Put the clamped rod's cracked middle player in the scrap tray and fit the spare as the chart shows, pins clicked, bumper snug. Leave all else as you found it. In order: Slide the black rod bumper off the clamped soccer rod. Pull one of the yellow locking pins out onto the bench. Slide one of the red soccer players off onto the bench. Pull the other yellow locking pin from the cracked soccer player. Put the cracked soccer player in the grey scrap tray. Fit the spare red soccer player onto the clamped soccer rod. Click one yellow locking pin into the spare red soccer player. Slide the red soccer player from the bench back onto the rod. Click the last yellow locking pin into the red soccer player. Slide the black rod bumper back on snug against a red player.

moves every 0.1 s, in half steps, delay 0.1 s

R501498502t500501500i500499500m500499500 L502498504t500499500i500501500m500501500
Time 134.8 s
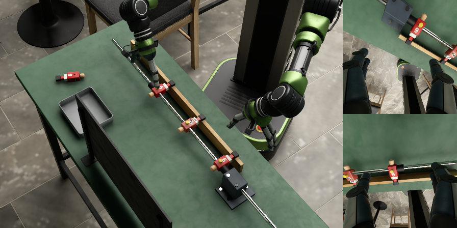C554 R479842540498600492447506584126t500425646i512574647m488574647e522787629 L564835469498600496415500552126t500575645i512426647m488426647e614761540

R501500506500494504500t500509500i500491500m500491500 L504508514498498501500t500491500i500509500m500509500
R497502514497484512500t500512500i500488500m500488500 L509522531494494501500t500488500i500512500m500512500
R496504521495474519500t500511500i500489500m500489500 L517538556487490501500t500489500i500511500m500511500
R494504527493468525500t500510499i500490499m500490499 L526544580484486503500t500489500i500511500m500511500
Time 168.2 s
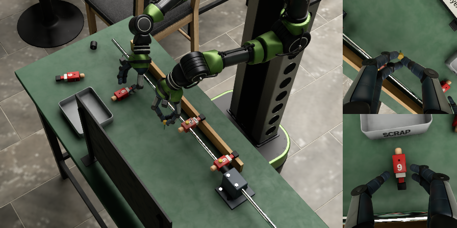C554 R461868545458586471444501583044t500470645i512529647m488533647e535797632 L495847494492595470404501529000t500511644i512490646m488501643e597797540

R491414551 L416502599515498494500
R481434573500498500500 L415502601515500494500
R475458593 L413502602517500493500
R471476610502498499500 L413500602517500493500
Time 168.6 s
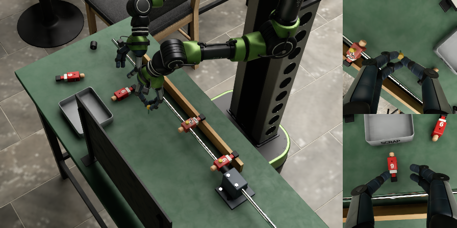C554 R459854555459586470444501583042t500470645i512529647m488529647e540796637 L481848510496598478404502529000t500511644i512490646m488501643e586797536

R467486616 L415502601517500493500
R467490621 L417510601517500493500
R467492621503500501500 L420522597517500493500
R469494615 L428542585515500494500
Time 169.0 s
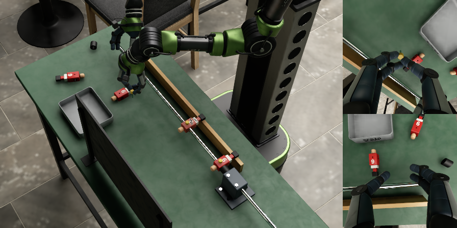C554 R453852574459586470443502582042t500470645i512529647m488529647e546796637 L466849528501599488404504529000t500511644i512490646m488501643e571794536

R471494606 L439560572513500495500
R478496586 L457562553511500495500
R484496564 L472550536510500498500
R491498536502498499500 L486528519
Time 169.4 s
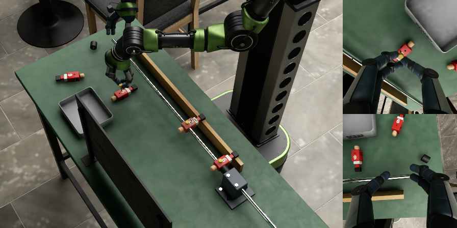C554 R448851592459586470443501582042t500470645i512529647m488529647e547796633 L456859540505600495404506529000t500511644i512490646m488501643e557790538

L495512509
hold
hold
hold
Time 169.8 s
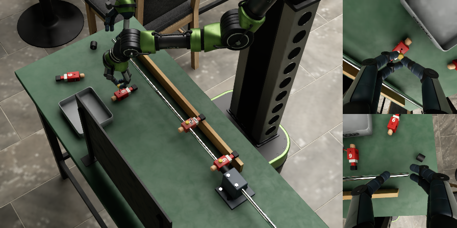C554 R447851595460587471442501582042t500470645i512529647m488529647e546796632 L454862542505600497405506529000t500511644i512490646m488501643e553788538

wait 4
R502498499
hold
hold
L502502499503500501500
L502506499507500506500
L503510497510500509500
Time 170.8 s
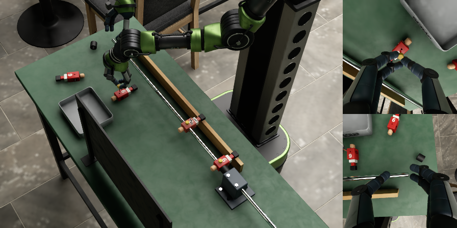C554 R447851595460587471442501582042t500470645i512529647m488529647e545796632 L454862542504600497404505529000t500511644i512490646m488501643e553788538

R504498498 L504512498510500509500
L504512498
L502512499503500503500
L502514499
